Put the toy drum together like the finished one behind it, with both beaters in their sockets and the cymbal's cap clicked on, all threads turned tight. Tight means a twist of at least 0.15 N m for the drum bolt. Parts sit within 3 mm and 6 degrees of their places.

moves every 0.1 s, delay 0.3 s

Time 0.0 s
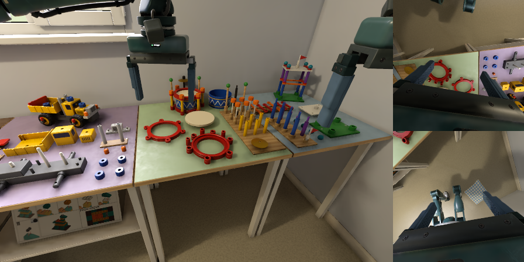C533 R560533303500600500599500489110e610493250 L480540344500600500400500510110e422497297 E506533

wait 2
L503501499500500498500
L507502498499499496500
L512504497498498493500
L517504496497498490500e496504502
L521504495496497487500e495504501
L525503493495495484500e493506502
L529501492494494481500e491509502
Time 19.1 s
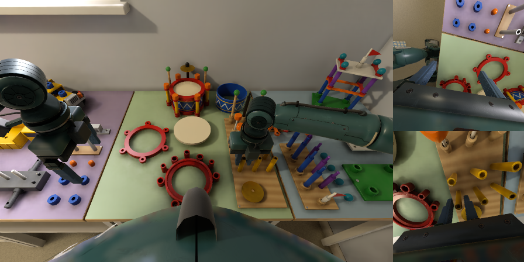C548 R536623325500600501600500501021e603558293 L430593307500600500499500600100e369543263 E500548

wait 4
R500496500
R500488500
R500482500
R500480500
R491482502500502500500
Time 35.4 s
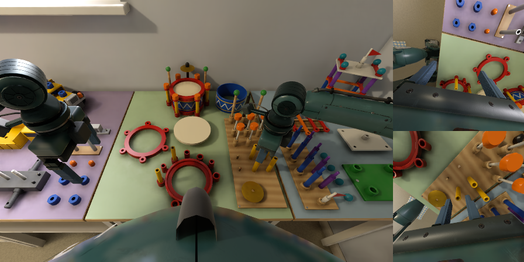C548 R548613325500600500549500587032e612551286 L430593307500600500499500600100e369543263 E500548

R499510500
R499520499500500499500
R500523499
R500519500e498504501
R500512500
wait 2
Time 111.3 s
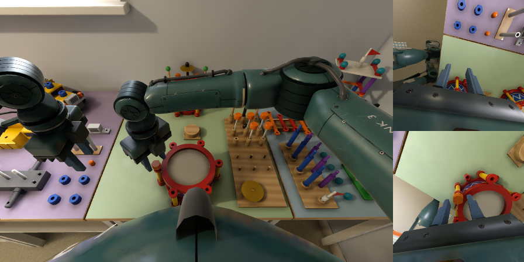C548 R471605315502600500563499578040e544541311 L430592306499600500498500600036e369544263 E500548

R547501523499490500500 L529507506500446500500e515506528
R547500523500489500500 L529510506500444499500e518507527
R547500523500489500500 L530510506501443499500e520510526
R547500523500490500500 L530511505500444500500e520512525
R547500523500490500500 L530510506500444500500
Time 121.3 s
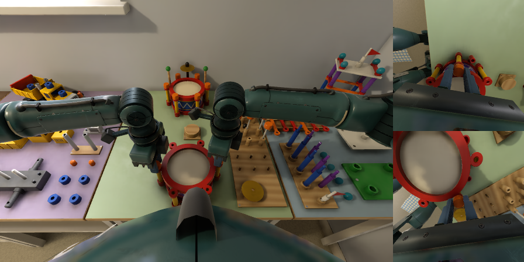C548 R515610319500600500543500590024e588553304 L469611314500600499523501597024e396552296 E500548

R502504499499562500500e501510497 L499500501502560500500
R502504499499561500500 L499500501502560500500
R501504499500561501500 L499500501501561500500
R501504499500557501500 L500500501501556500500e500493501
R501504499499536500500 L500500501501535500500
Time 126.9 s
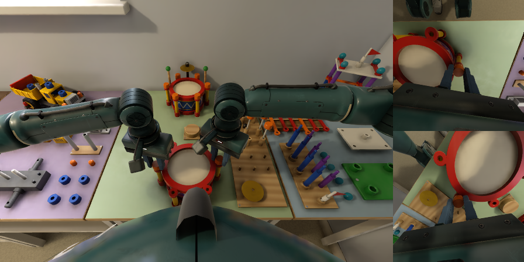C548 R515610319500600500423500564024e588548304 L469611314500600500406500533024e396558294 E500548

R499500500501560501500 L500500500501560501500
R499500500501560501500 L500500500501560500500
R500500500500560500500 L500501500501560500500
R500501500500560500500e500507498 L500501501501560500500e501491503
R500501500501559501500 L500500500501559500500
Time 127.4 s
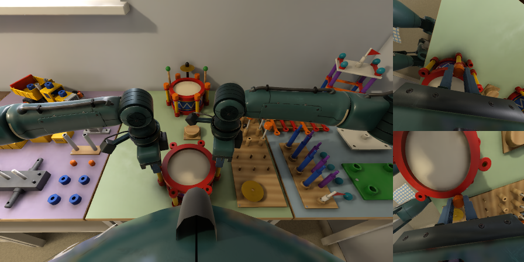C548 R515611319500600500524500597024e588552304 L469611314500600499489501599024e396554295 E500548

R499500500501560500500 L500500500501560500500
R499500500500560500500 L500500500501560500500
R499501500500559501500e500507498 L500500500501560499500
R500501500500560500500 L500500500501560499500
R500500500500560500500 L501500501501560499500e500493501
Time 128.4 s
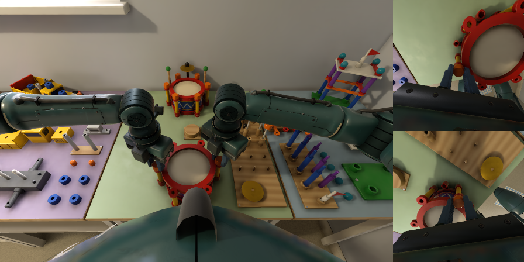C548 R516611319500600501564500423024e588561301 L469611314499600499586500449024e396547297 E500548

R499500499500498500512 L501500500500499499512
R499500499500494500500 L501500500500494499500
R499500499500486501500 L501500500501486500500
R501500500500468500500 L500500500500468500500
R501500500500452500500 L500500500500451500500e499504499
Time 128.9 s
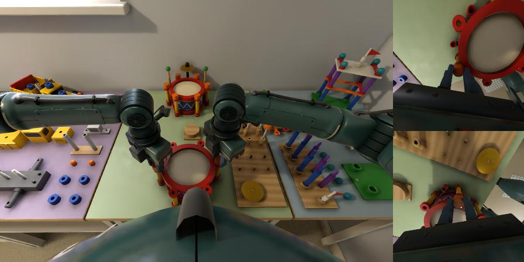C548 R515611319501600501555500416024e587562301 L469611314500600499580500441024e396547297 E500548

R500500501500445500500 L499500501500443500500
R500500501500444500500e501489503 L500500500500442499500
R500500500500443500500 L500501500500441499500
R500500500500444500500 L500500500499442500500e499505499
R500500500500444500500 L500500500499441500500
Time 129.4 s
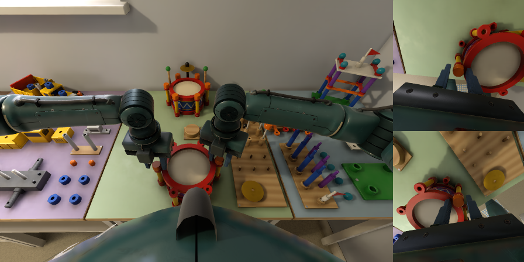C548 R515611319500600501597500477036e588558302 L469611314500600500599500514036e396549296 E500548

R501500500500444499500 L500500500500442500500
R500500500501444499500e500490502 L500500500500442500500e500505499
R499500500500443500500 L500500500499441500500
R500500500500443500500 L500500500499441499500
R500500500500444500500 L500501500500441500500
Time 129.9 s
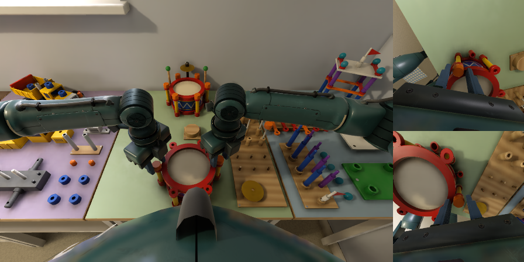C548 R515611319500600500576499565036e588555303 L469611314500600500544500590036e396552295 E500548

R500500500500444500500e500491502 L499500500500441500500e500505499
R500500500500443499500 L500500500500442500500
R500499500500443500500 L500500500500441499500
R500500500500443500500 L500500500499441499500
R501500500500444500500 L500500500499442500500
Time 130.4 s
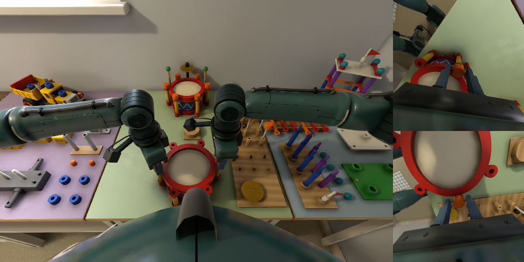C548 R515611319500600500481500598036e588551304 L469611314500600500440500580036e396556295 E500548

R500500500500444500500e499492502 L500500500499442500500e501506498
R500500500500443500500 L500500500500441500500
R500500500501444500500 L500500500500442500500
R500500500501444499500 L500500500500442500500
R500500500500448499500 L500500500500446499500e501508497
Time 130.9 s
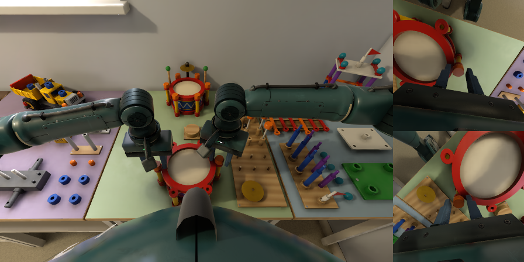C548 R515611319500600500405500531036e588547304 L469611314500600499401500483036e397560293 E500548

R500500500500467500500 L500500500500466499500
R500500500500488500500 L500500500500487500500
R500500500500498500500
hold
R500500500500500500482 L500500500500501500482
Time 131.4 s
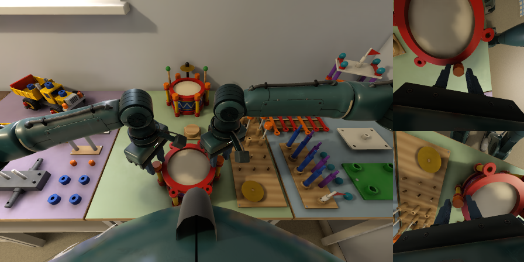C548 R515611319500600501417501444036e588545305 L469611314500600500455500411036e397564292 E500548

R501500501 L501500500
R501500502500504500500 L501500500500504500500
R501500501500525500500e500499500 L501500500500524500500
R500500500500548501500 L501500500500547500500
R500500500500558501500 L500500500501558500500
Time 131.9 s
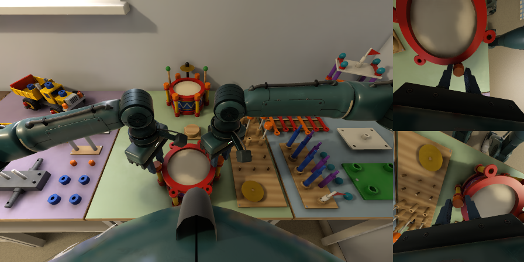C548 R515611319500600501418501442027e588545305 L469611314500600500457500410025e397564292 E500548

R500500500500559501500 L500500500501560500490
R499500500500559501490e500504499 L500500500501559500500e498489503
R500500500500560501500 L500500500501560500500
R500500500500560501500 L500500500501560500500
R500500500500560501500 L500500500501560500500
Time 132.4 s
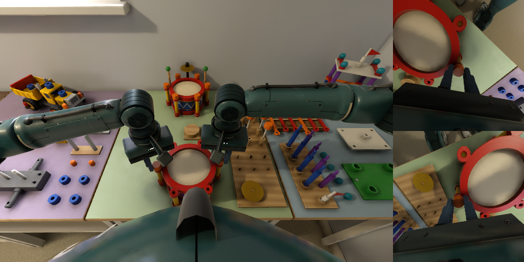C548 R516611319500600501402500519024e588547304 L469611314500600500405500468024e397561293 E500548

R500500500500561501500 L500500500501560500500
R499500500501560501500e501505499 L500500500501560501500e499490503
R499500500501560501500 L500500500501560500500
R499500500501559501500 L500500500501559500500
R500500500500559501500 L500500500501559500500
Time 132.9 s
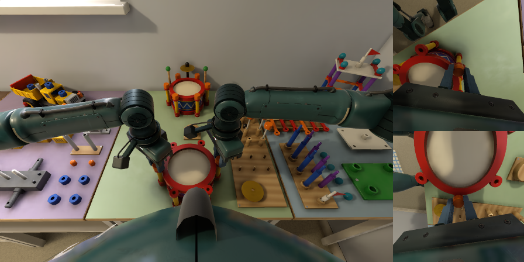C548 R516611319501600500474500597024e588551304 L469611314500600499430501571024e396557294 E500548

R500500500500560501500 L500500500501560500500
R500500500501561500500e500506498 L500500501502561500500e499490502
R500500500501560500500 L500500501502560500500
R500500500500560501500 L500500500501560500500
R500501500500559501500 L500500500501559500500
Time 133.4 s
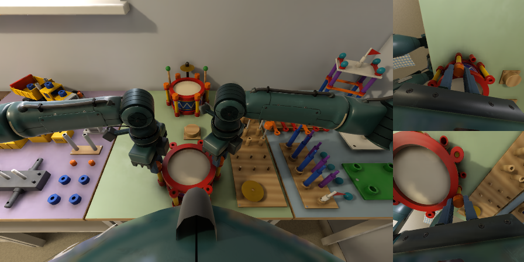C548 R516611319500600500576500565024e588555303 L469611313500600499533501594024e396553296 E500548

R499500500500560500500e500508498 L500500500501560499500
R499500500500559500500 L500500500501560499500
R500500500500560500500 L500500500501560500500e499492501
R500500500500556501500 L501500500501556500500
R500500500500535500500 L501500500501535499500
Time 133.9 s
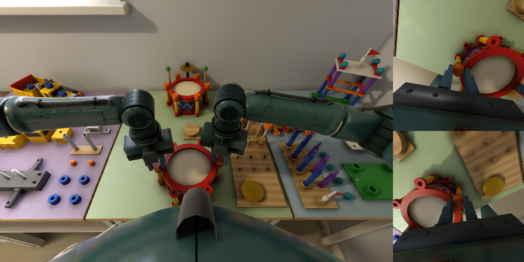C548 R516611319500600500592500461024e588559302 L469612314499600499599501512024e396549296 E500548

R499500500501513500500 L500500500500513499500
hold
hold
R500500500500494500512 L501500500500494499512
R500500500500485500500 L501500500500485499500
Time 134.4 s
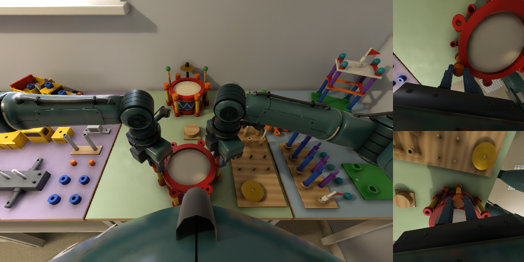C548 R516611319500600500540500408024e587563300 L469612314500600499580500440024e396546297 E500548

R500500500501467500500e502492502 L500500500500467500500
R500500500501451500500 L499500500500451500500
R500500500500443500500 L500500500500443500500
R500500500500441500500 L500500500500441500500e499505499
R500500501500442500500 L500501500499441499500
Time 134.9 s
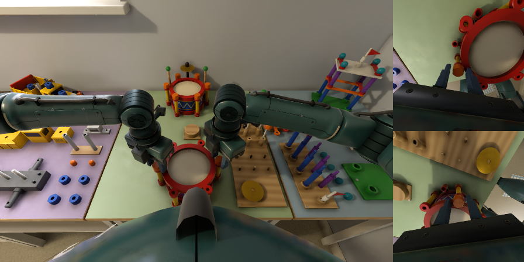C548 R515611319500600501561500421036e588562301 L469612314500600500592500462036e396547297 E500548

R500500500500442499500e499488504 L500500500499442499500
R500500500500442499500 L500500500500441500500
R500500500500442500500 L500500500500442500500
R500500500500442500500 L500500500500442500500e500504499
R500499500500442500500 L499500500499442500500
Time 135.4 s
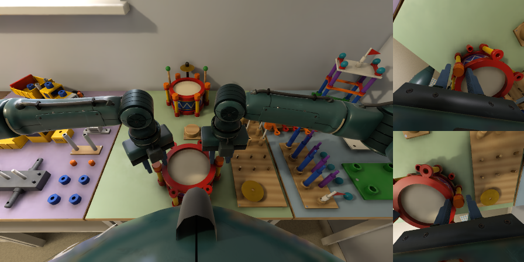C548 R515611319500600501599500517036e588557302 L469612314500600499577500563036e396551296 E500548

R500500500500442499500 L500500500499442500500
R500501500500442499500e501492502 L500500500500442499500
R500500500500441500500 L500500500500441499500
R500500500500442500500 L500500500499442500500e501506499
R500499501500441500500 L500500500499441500500
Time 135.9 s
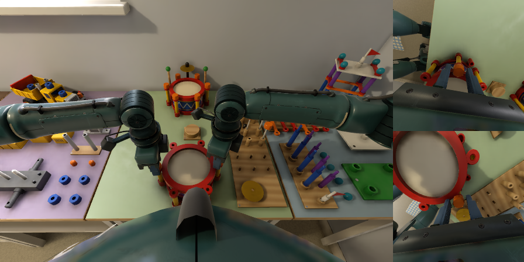C548 R515612319500600501532499595036e588553303 L469612314500600500480500598036e396554295 E500548

R500500500500441499500e499492502 L500500500500441500500
R500500500500441499500 L500500500500441500500
R500500500500442500500 L500500500500442499500
R500500500500441500500 L500500500500441499500e501506498
R500500500500443500500e500493501 L500500500499442500500
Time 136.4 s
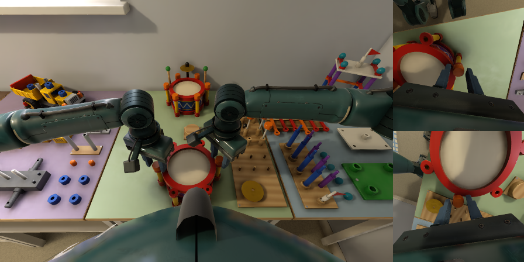C548 R515611319500600501430500571036e588549304 L469612314500600500404500526036e396558294 E500548

R500500500500441500500 L500500500499441500500
R500500500500446500500 L500501500500446500500
R500500500500466500500 L500500500500466500500
R500500500500488500500 L500500500500488500500
hold
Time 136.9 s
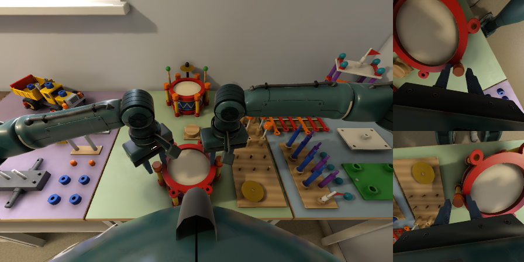C548 R515611319500600501404500471036e588546305 L469612314500600499432499427036e397563293 E500548

hold
hold
hold
R501500500500500500479 L500500500500500499479
R501500499500504500500 L500500500500504500500
R501500499500523500500e500499500 L500500500500523500500
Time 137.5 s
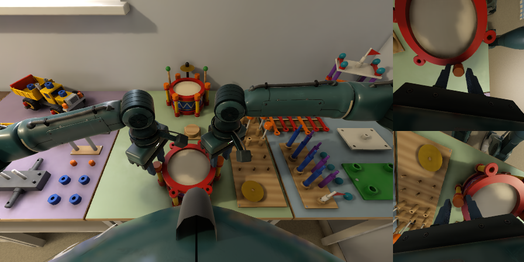C548 R515611319500600501417500444036e588545305 L469612314499600500457499410036e398564292 E500548

R500500500500543500500 L500500500500543500500
R500500500500552500500 L500500500501553500500
R500500500500555500500 L500500500501555500500
R500500500500555500500 L500500500501555500500e499489503
R500500500500555501500 L500500500501556500500
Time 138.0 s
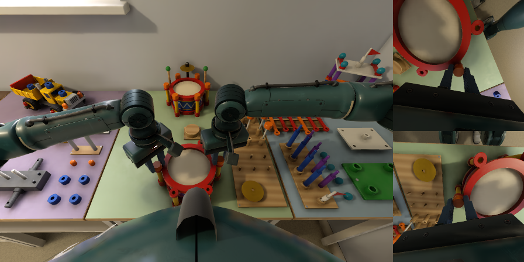C548 R516611319500600501401500483024e588545305 L469612314500600499423500436024e397563293 E500548

R500500500500555501500e501503499 L500500500501555500500
R500500500500556501500 L500500500501556500500
R500500500500555501500 L500500500501556500500
R500500500500555501500 L500500500501555501500
R500500500501555501500 L500500500501555501500e500490503
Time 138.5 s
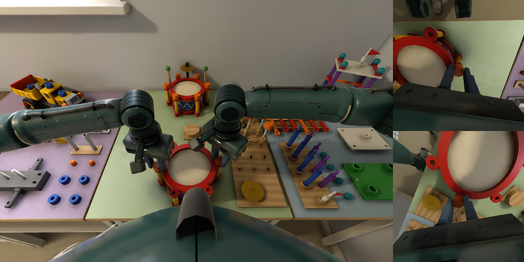C548 R516611319501600500435500576024e588548304 L469612314500600499406500533024e397558294 E500548

R500500500501555500500 L500501500501556501500
R500500500500555500500 L499501500501556500500
R500500501500555501500e500504499 L499501500501556500500
R500500501501554500500 L500500500501555501500
R500500500501555500500 L500500500501555501500
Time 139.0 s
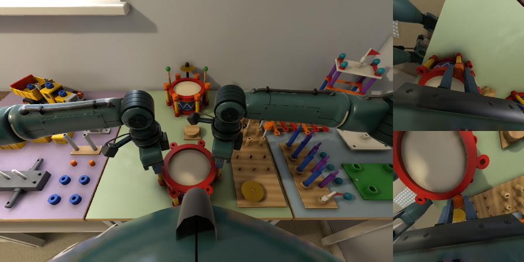C548 R516612319501600500541500591024e588553303 L469612314500600499491501600024e396554295 E500548

R500500500500555500500 L500500500501555500500e500491502
R500500500500556500500 L500500500501556500500
R500500500500556500500 L500500500501556500500
R500500500500555500500 L500500500501556500500
R500500500500555500500 L500500500501555500500
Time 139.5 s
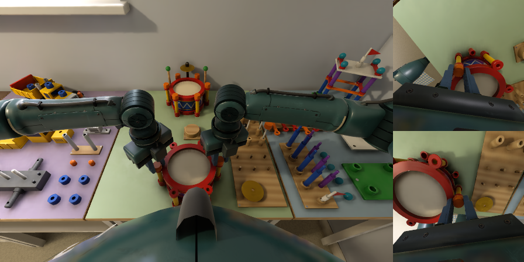C548 R516611319500600500597500524024e588556303 L469612314500600499574501568024e396551296 E500548

R500500500501556500500e500507498 L500500500501556500500
R499500500501555500500 L500500499501556500500
R499500501500552501500 L501500499500553499500e500492501
R499500501500533501500 L502500499499534499500
R498500502501514501500
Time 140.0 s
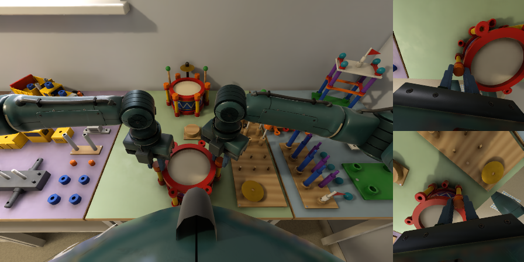C548 R516611319501600501571500430024e588560301 L469612314499600500596501472024e397548297 E500548

hold
L503500498500502499500
hold
hold
R498500501500501501516 L503500498499501500511
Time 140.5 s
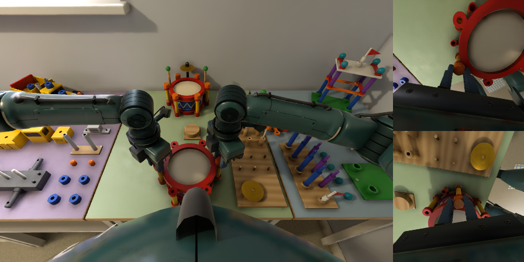C548 R516612319501600500538500408024e588563300 L468612314499600500578500438024e396546297 E500548

hold
hold
hold
hold
R500500500
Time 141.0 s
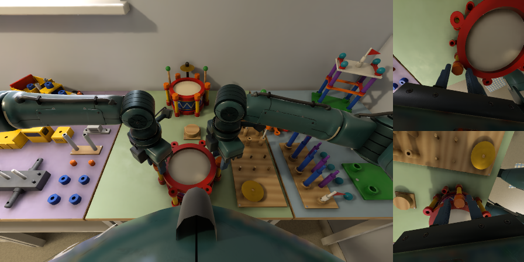C548 R516612319500600500538500407040e588563300 L469612314499600499577500437035e397546297 E500548

R500498500 L500499500
R500490500 L500490500
R501482503500497500500 L498481500500497500500
R507481516500485500500 L488478498500480499500
R513487531500472500500 L477479496500462500500
R516492539500465500500 L471483495500453500500
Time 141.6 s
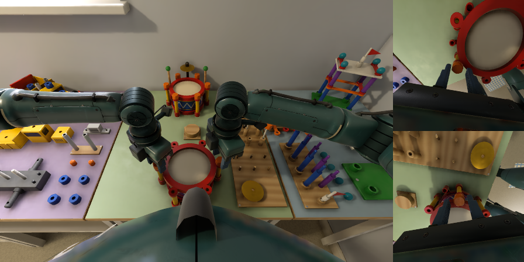C548 R516609319500600500538500407040e588562301 L469609313499600499578500437035e397545297 E500548

R518496543500461500500e503484503 L469487494500449500500
R519498544500460500500 L469488495500448500500
R519498544500461500500 L469488495499448500500e477491475
R519498544500460499500 L469488495499447500500
R519498543501460499500 L469489494500448500500
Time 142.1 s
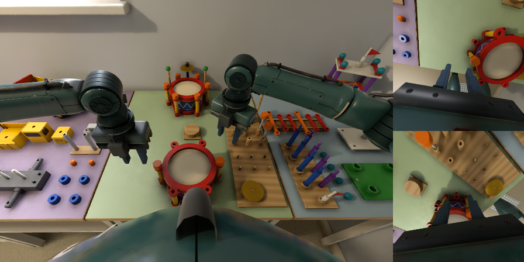C548 R523603337500600500582500443040e589555302 L456600311500600500600500508035e386541288 E500548

R518498542501460500500 L469488494500448500500
R517500540500463500500 L469489494499448500500
R511503525500476500500 L470493495499451500500
R504506509 L474497496500456500500
R500504501501498499500 L485499497500473500500
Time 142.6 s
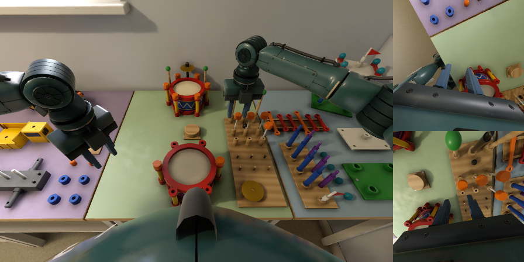C548 R534602361501600500599499512040e584550306 L439593308500600500548500588035e374538273 E500548

L495500499500491500500
hold
hold
hold
hold
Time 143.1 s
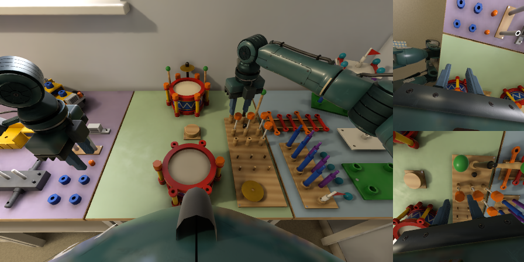C548 R536604365501600500596499527040e581549307 L430592306500600500499500600035e369538263 E500548

hold
R502507500500500502500
R503514501499500504500
R503516501
R501512501
R499507499
hold
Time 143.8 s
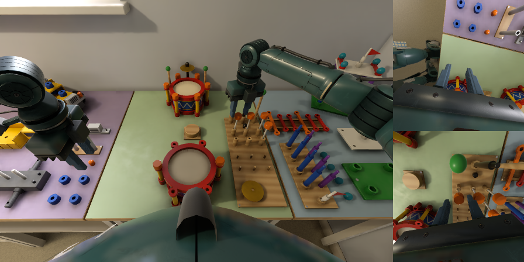C548 R536608366498600499596502526040e582551306 L430592306500600500499500600035e369538263 E500548

R500500500
hold
R500500500500500500476
hold
hold
hold
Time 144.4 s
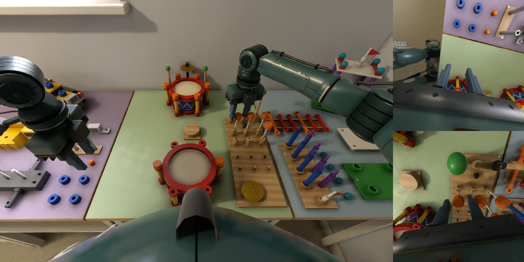C548 R536610365498600499596502526040e582553306 L430592306500600500499500600035e369538263 E500548

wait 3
R500500500500500500490
hold
hold
R500498500
R500488500e502491501
R500477501
R500472500
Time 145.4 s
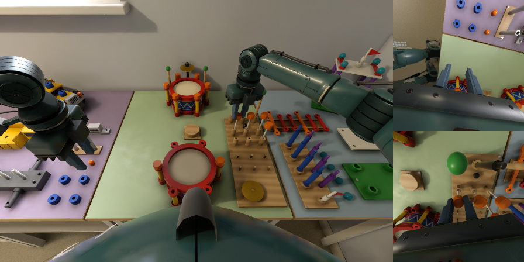C548 R536610365498600499596502526024e582553306 L430592306500600500499500600035e369538263 E500548

R500470499
R496462494500498500500
R490456487500496500500
R480464475500494500500
R472478464500491500500e504492499
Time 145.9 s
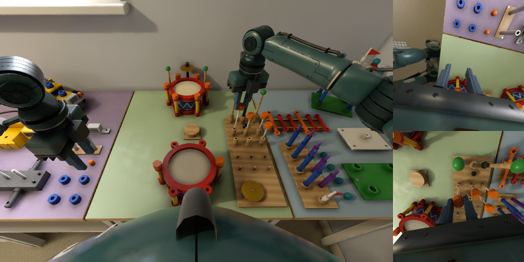C548 R536597365498600499596502527024e583547307 L430592306500600500499500600035e369538263 E500548

R468490458500489499500e501496500 Le500496500
R467497457499489499500e497500501
R465500456499489500500
R466500456500489500500
R465500455500489500500
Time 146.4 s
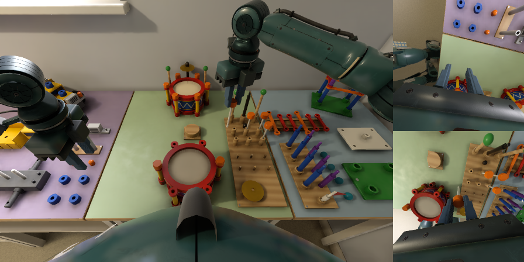C548 R523583348499600500591501541024e584541307 L430592306500600500499500600035e369537263 E500548

R465500456500489500500
R465500456500489499500e477497507
R466500457500489499500e477486507
R466499457499489500500e471485507
R466499457499489500500
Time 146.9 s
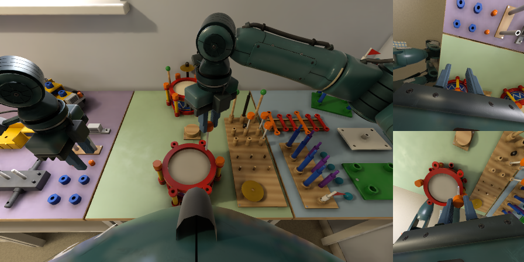C548 R505583324499600500581500559024e578543309 L430592306500600500499500600035e369537263 E500548

R467501457500489500500
R469502459500490500500
R480504474500494500500
R492505491
R500504500
